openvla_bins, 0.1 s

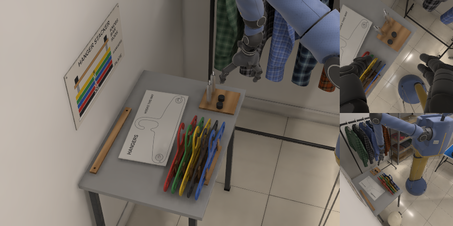R 300 -153 2238, -9 55 83, 97 -13 20, 123, tips 0 -75 177, 15 71 178, -15 71 178. Base. Camera 2504, -3 -71 -71

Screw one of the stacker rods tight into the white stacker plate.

112 123 140 124 129 127 179 128 130 128 128 125 128 128 125 128 128 128 128
